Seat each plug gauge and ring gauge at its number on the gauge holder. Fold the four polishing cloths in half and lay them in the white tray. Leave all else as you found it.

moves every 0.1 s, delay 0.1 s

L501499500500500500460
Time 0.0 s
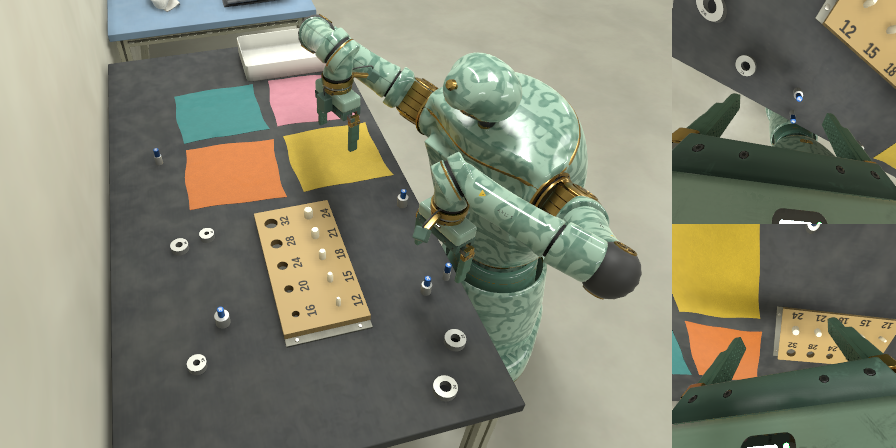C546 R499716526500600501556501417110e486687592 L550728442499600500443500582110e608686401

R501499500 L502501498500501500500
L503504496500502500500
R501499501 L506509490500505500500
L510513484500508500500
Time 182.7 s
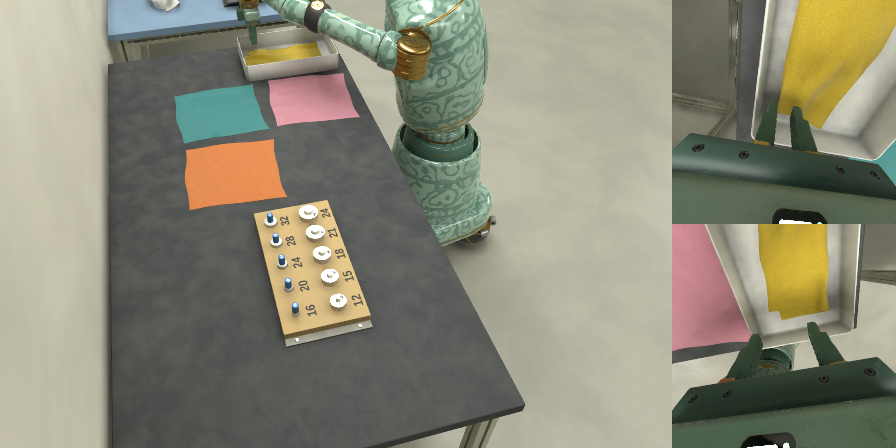C546 R481739702500600500474500596061e487708769 L428756710500600501526501403018e486714666

L505471491
L504472491
L504473492
L504476492
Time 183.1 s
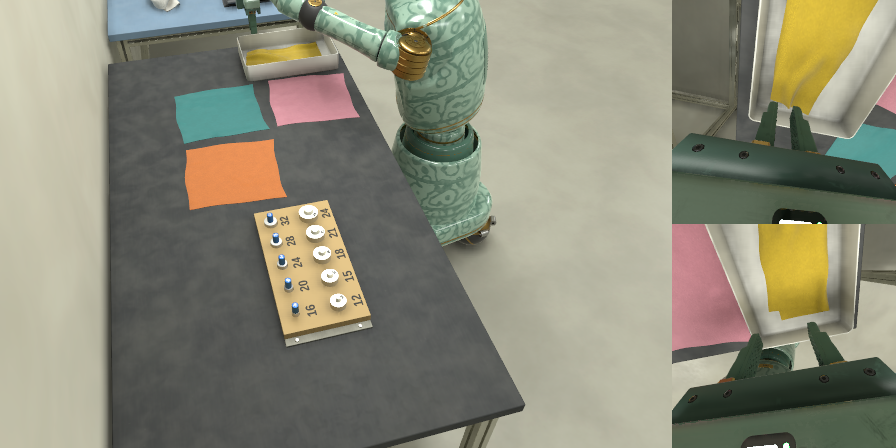C546 R481739702500600500474500596061e487708769 L430744706500600501526501404018e483708659

L504480494
L503486496
L502492498
hold
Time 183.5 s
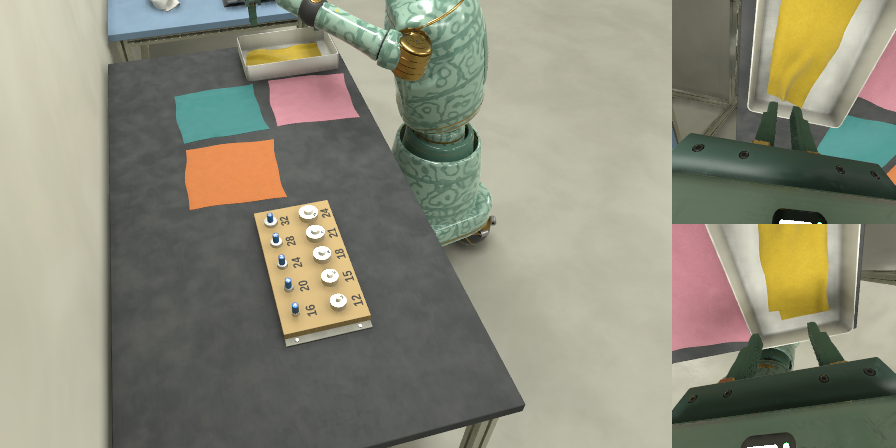C546 R481739702500600500474500596061e487708769 L431737704500600501526501404018e483704657

hold
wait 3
B502496499
B505489498
B507484497
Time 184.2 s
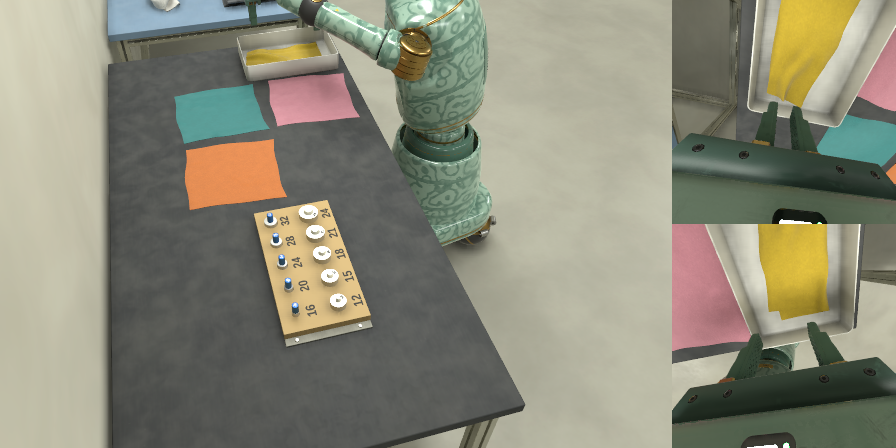C546 R481739702500600501474499596061e487708770 L431737704500600501526501403018e483703658

B506485497
B503492499
hold
L501498497
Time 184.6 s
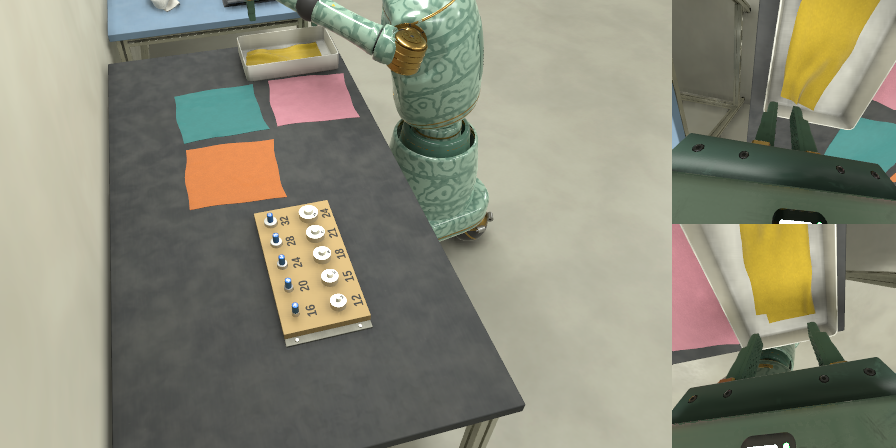C546 R479739709500600500474500597061e486708776 L429737712500600501525501403018e481703665

hold
hold
hold
hold
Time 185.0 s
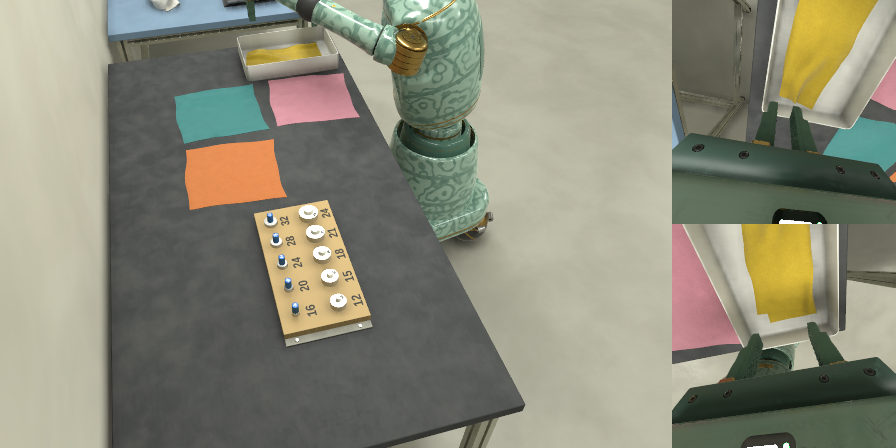C546 R479739708500600500474500597061e486708776 L429737711500600501526501403018e481703664

hold
hold
R501501502500500500480 L500502500
R500503505 L499505499
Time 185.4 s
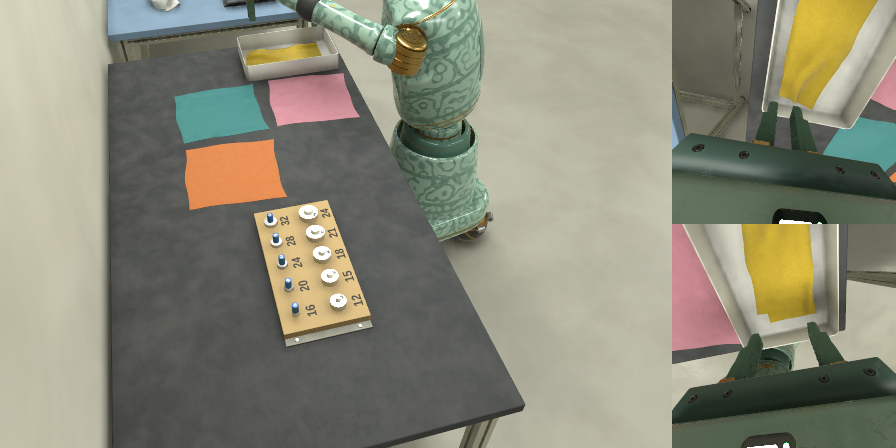C546 R479739708500600500474500597058e486708776 L429737711500600501526501403018e481703664

R500508511 L497510499
R500511515 L496515499
R499514520 L495519500
R499516521 L494521499
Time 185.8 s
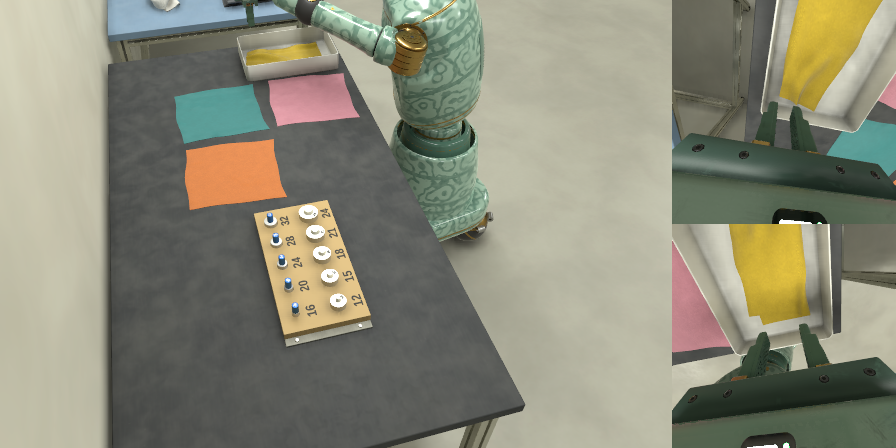C546 R479743713500600500474500597041e487710780 L428742711500600501526501403018e480706664

R499519520 L496523499499499501500
R499522516500499500500 L497524499
R500525510 L498524500
R501527505 L499524500
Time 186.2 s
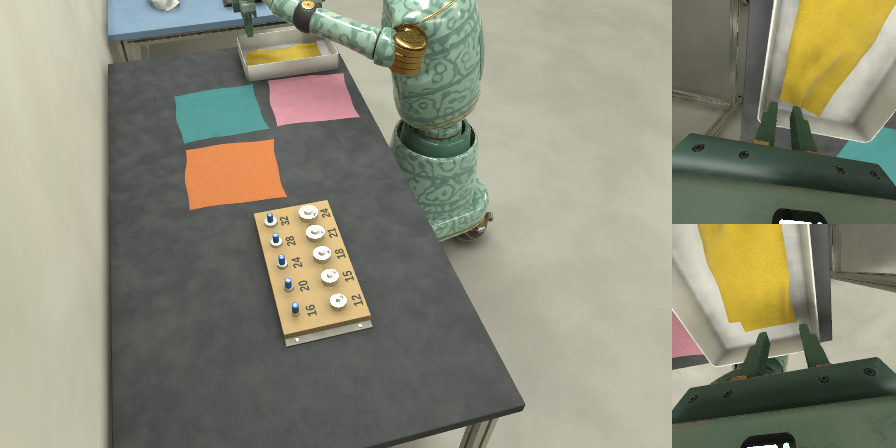C546 R478751721500600500473500596041e490716789 L426752710499600500526500404018e478711662

R500528501 L501523500
R500528500 L501523499
R500525500 L501521500
R501521500 L500518500
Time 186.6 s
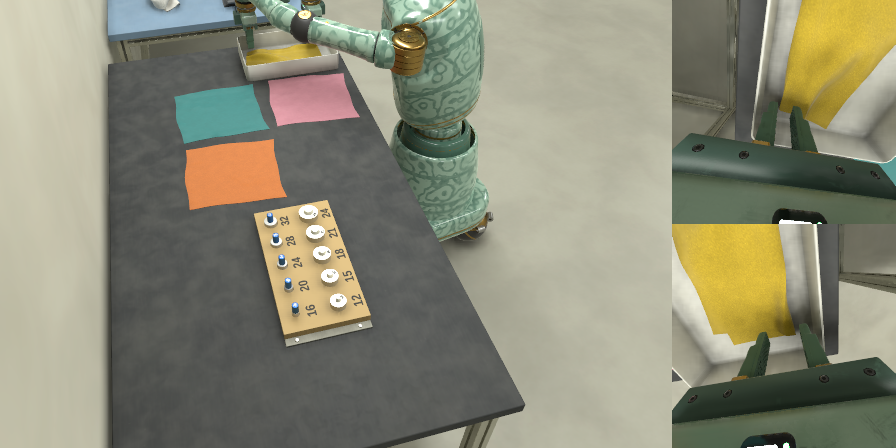C546 R478763722500600500473500596041e491724791 L425762710499600500526500404018e476717659

R501515500 L501513500
R501509500 L501507500
R501504500 L501503500
hold
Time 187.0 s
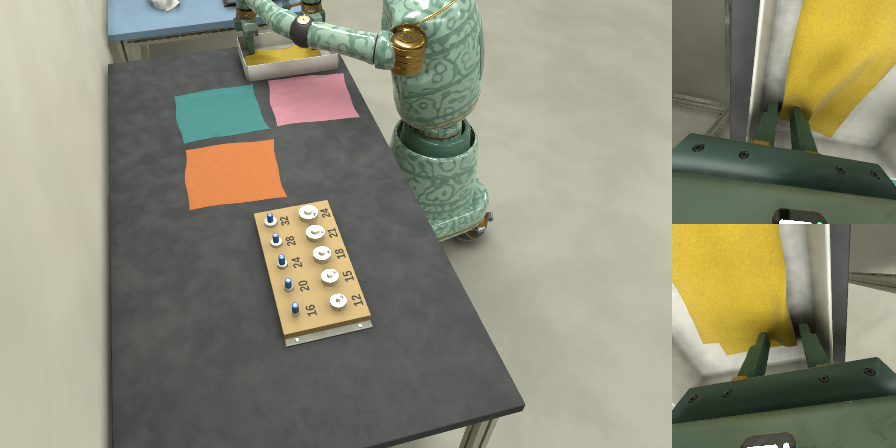C546 R478769722500600500473500596041e492728792 L425767710499600500527500404018e476721658

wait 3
R500500500
L501500500
R501501500
hold
L500500500
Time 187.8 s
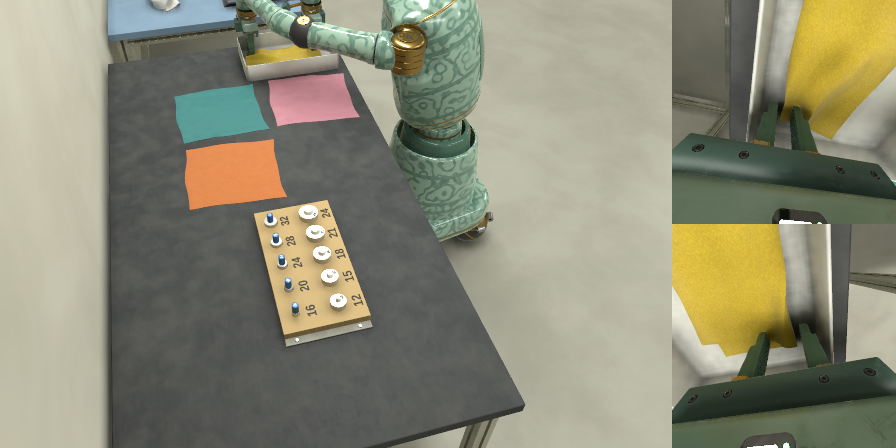C546 R478770722500600500473500596041e492729792 L425768711499600500527500404018e476721658

R500500499
R500501499 L501501500
hold
R501500500
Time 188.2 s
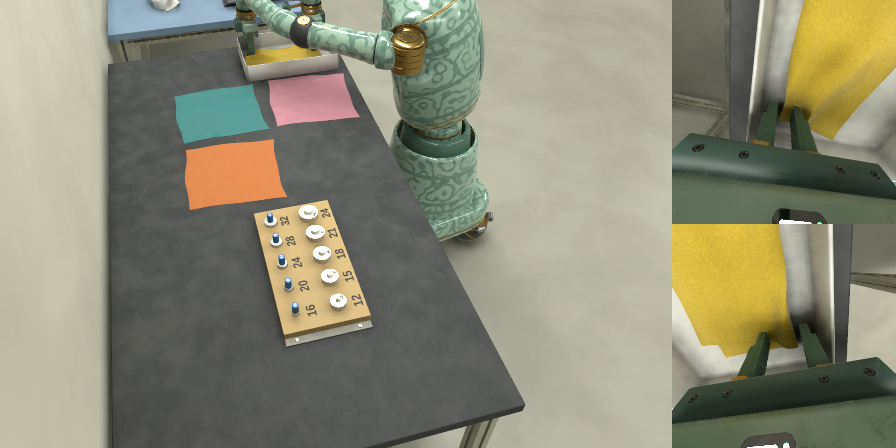C546 R478770722500600500473500596041e492729791 L425768711499600500526500404018e476722658

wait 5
R501501500 L500500500
L500501500
L501501500
hold
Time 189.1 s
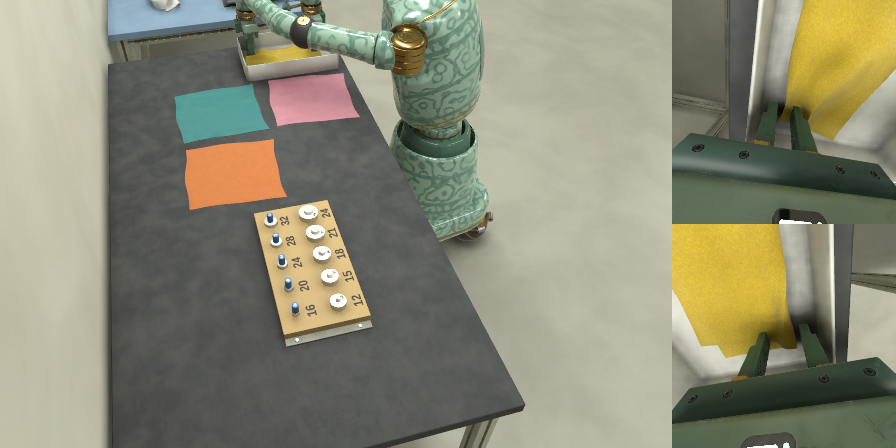C546 R478770722500600500473500596041e492729792 L425768711499600500526500404018e476722659

R501501500 L501500500
hold
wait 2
R501501500501500500460 L500500500500500500482
hold
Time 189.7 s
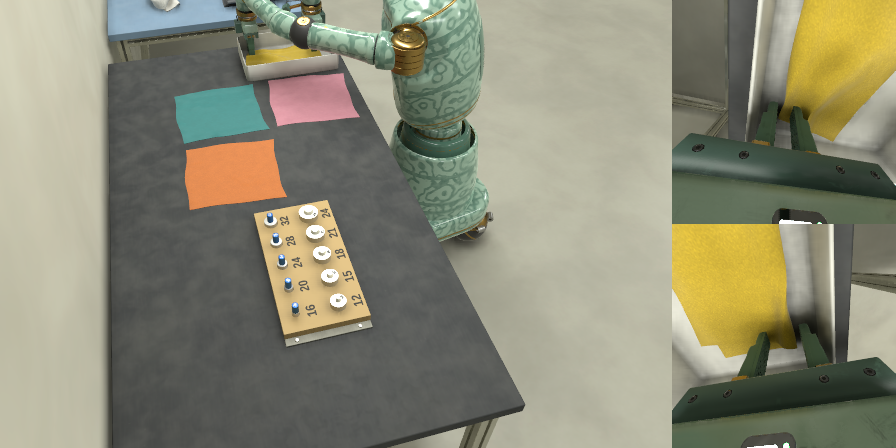C546 R478770722500600500473500596041e492729792 L425769711499600500526500404018e476722658

hold
R499501501
L499503501
R499503502 L500502501
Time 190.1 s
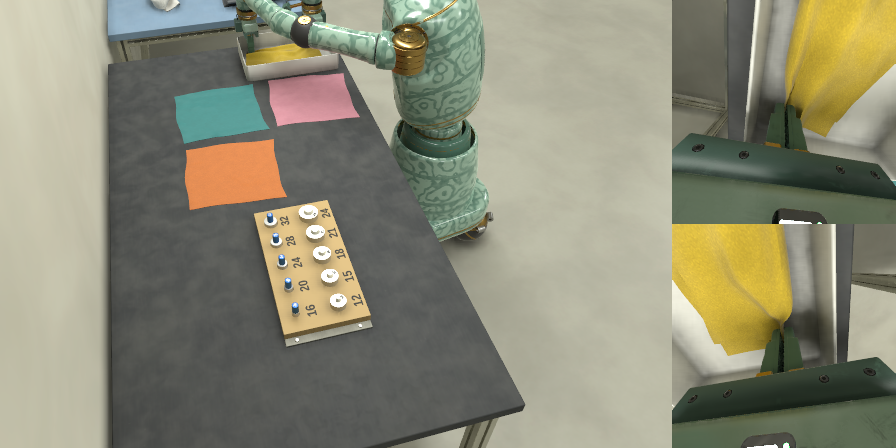C546 R479769721500600500473500596004e492729791 L426768710499600500526500404002e476721659

R499502501
R499502501 L500501502
R499501502
L500500501
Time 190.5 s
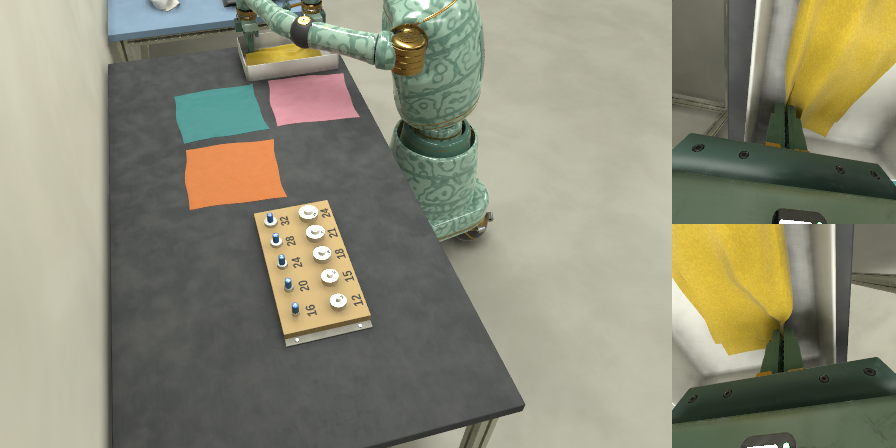C546 R479769721500600500473500596003e491729791 L426767710499600500526500404002e476721658

L500500501
R500501501
hold
hold
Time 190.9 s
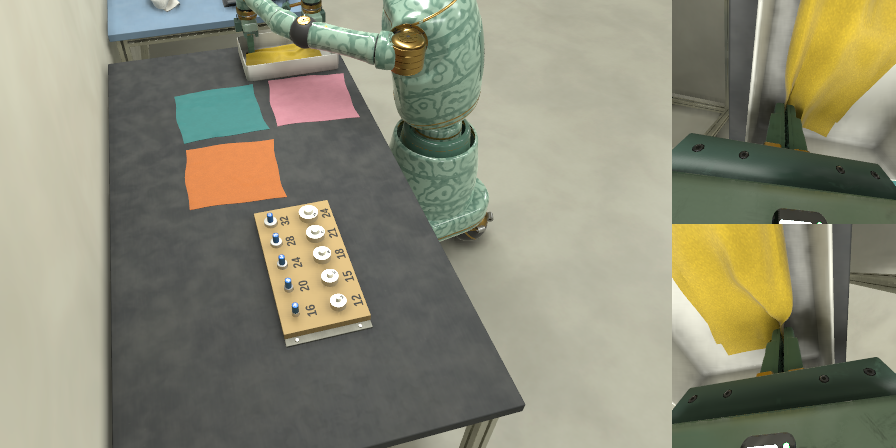C546 R478769721500600500473500596003e492728791 L426767710499600500526500404002e476721658

hold
R500500501500501500500 L500499500501501500500
R500498500500502500500 L501497499
R501495498 L501493497500501499500
R502490497501502500500 L502488495
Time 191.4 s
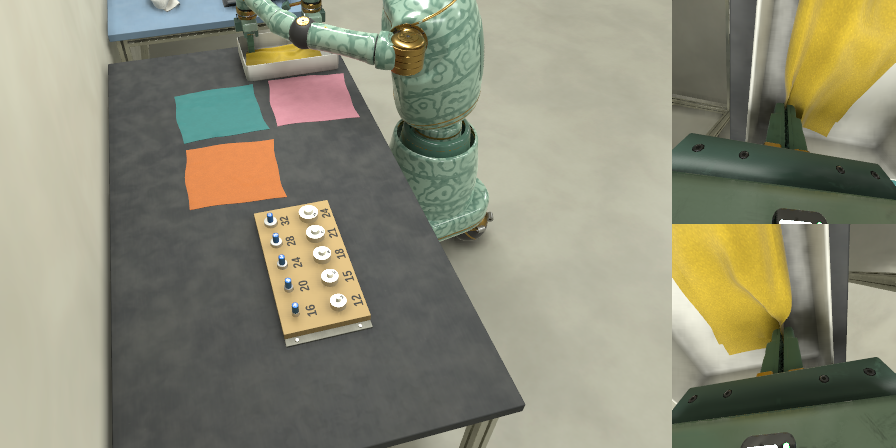C546 R478768721500600500475500597003e491728791 L426767710500600501525501403002e475721657

R503486495 L503484494500501500500
R503483494500501500500 L504482492500502500500
R503481493500501500500 L504481491
R503481493 L504480491
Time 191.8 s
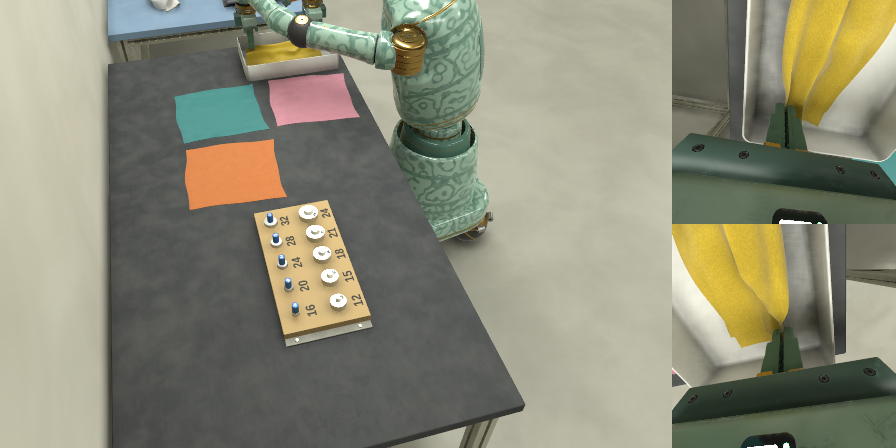C546 R479762719500600500476500597003e490725789 L427760707500600501523501403002e474719654

R503481492 L505481490
R504482491 L505482489
R504483489 L505483488500499500500
R505484488500499500500 L505484486
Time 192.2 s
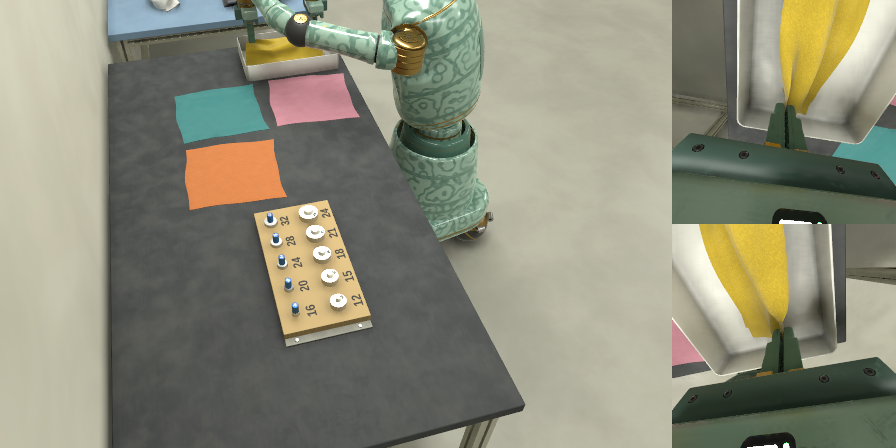C546 R480755716500600501477499597003e488719785 L428753703500600501523501403002e473715649

R505485487 L506485485500499500500
R506486486500499500500 L506486484500499499500
R506486485500499500500 L506486484500499499500
R506487485 L506486483
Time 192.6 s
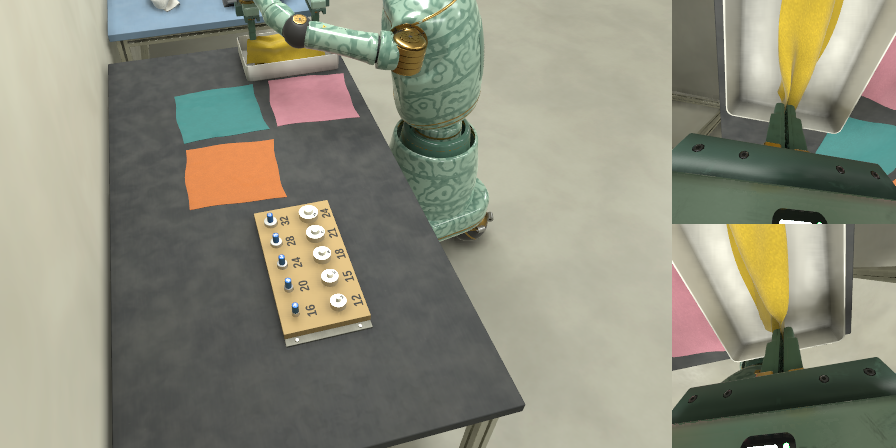C546 R482749710500600501475499597003e486715780 L430747697500600501525501403002e472712641

R506488485499499500500 L507488483500499500500
R506489484 L507489482
R507490482500499500500 L507490481499499500500
R507492481 L507492480
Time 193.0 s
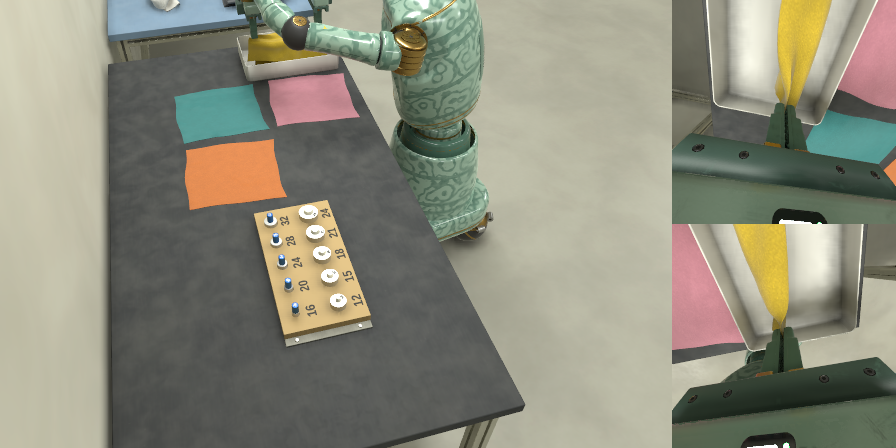C546 R484744704500600500474500597003e485712773 L433742690500600501526501403002e472708633

R507493481 L507494481
R507495481 L507494482
R506496484 L506495484
R505497487e498501486 L505497487
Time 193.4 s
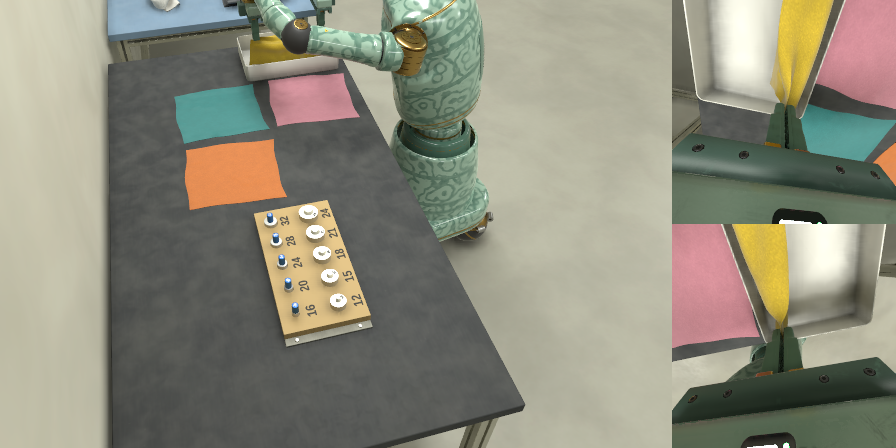C546 R487742696500600501474499597003e483709765 L435739682500600501526501404002e473706624

R504498491e498503490 L504498492
R502498495 L502498495
R501499498 L501499497
hold
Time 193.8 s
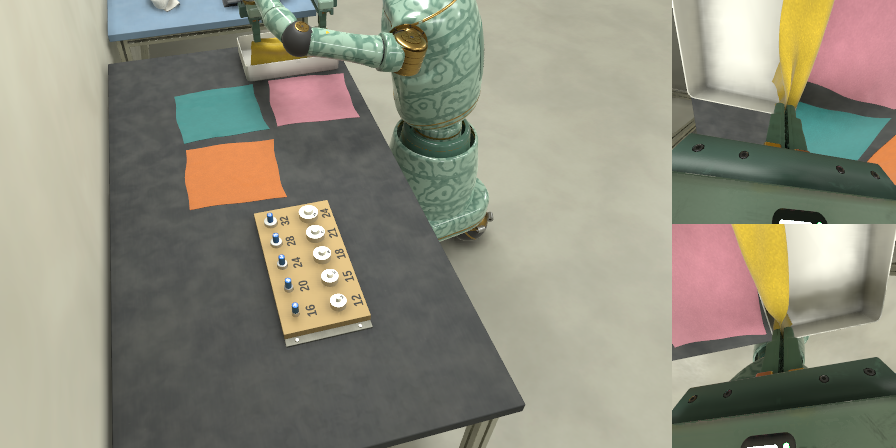C546 R488741692500600500474500597003e482709761 L436739678500600501526501404002e473706620

hold
hold
hold
hold
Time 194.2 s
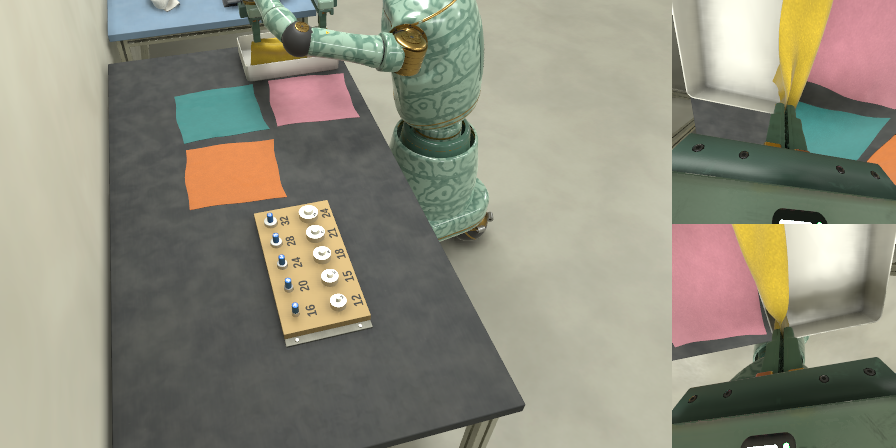C546 R488741692500600500474500597003e482709760 L436739678500600501526501404002e473706620

hold
hold
hold
hold
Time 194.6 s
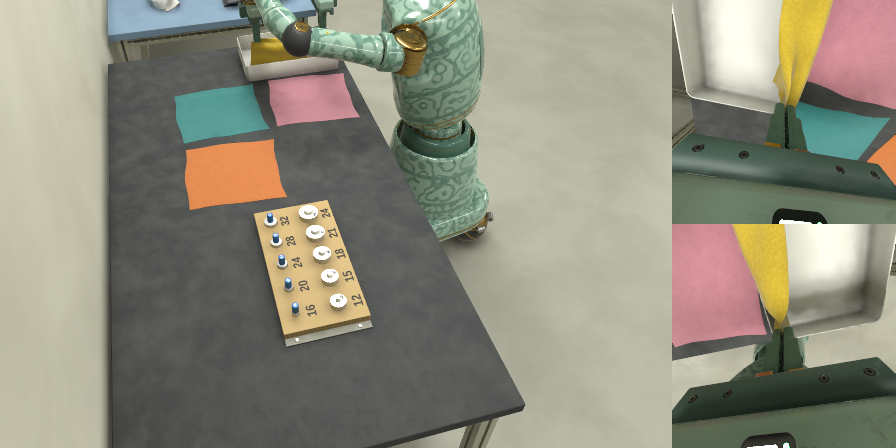C546 R488741692500600500474500597003e482709760 L436739678500600501526501404002e473706620

R501501500 L501501500
R501503500 L500504500
R502506500 L500507500
R502510501 L500510501
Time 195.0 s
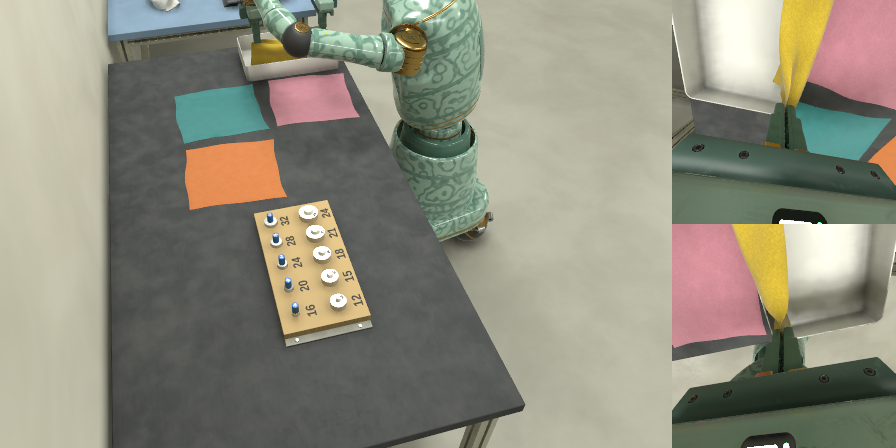C546 R488742692500600500474500597003e482709760 L436740678500600501526501404002e473706620

R501513503 L500513504
R500515506 L499515506
R499516509 L498516510
R497515512 L497515512
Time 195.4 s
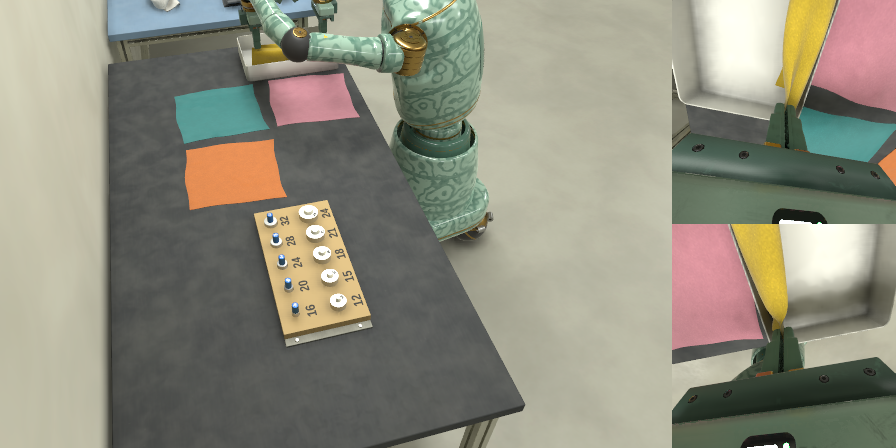C546 R488748694500600500474500597003e482713762 L435746680500600500526500404002e472710620

R497514513 L497514513
R497514514 L497513514
R497514514 L497513514
R496514514 L497514514
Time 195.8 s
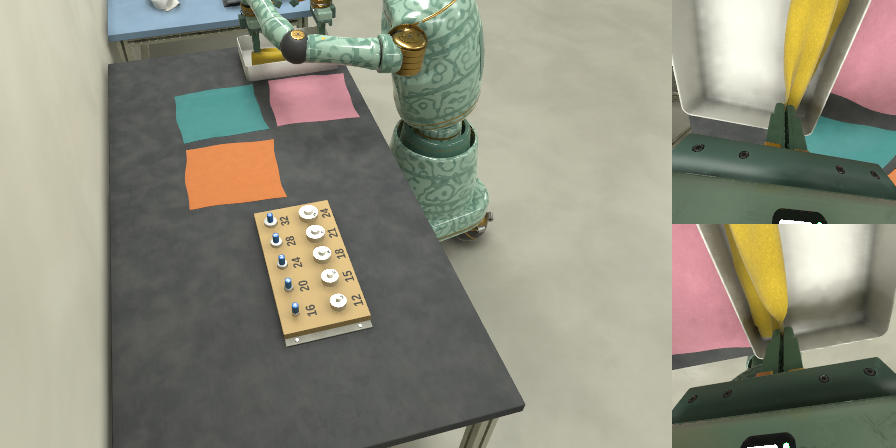C546 R486754699500600500474500597003e482718768 L434752686500600500526500404002e471715625

R496513514 L497514513
R497513514 L497513514
R497512514 L497512515
R496512515 L497512515
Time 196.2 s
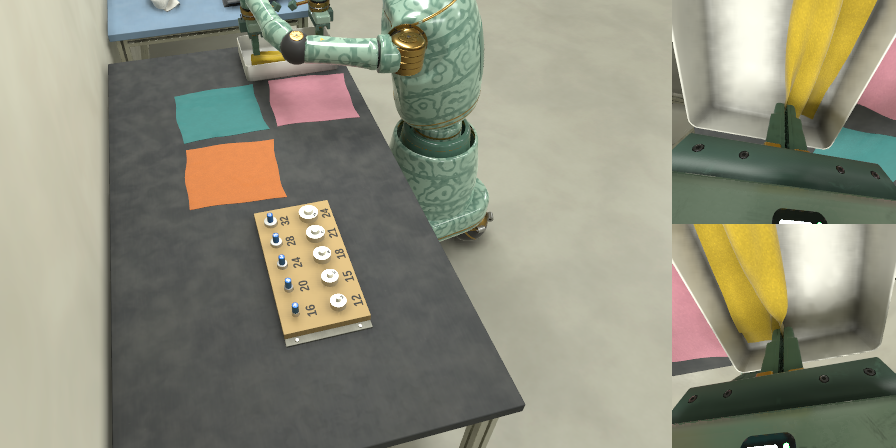C546 R485760705500600500474500597003e484722775 L432758692500600501526500404002e471719631

R496510516 L496510516
R496508517 L495508517
R495506518 L496506518
R495506519 L496506519
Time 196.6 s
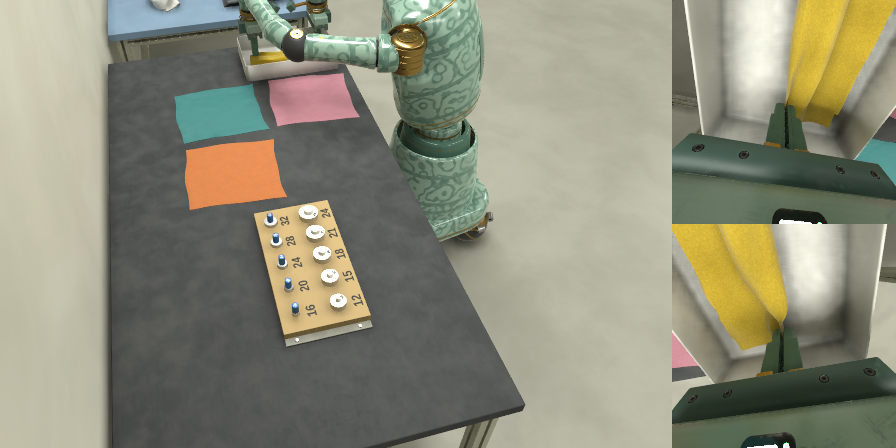C546 R483764712500600500474500597003e486725782 L430762698501600500526500404002e471721639

R495506518 L495505518
R496506517e508507515 L496505517
R497505515 L497505515
R497504512 L497504512
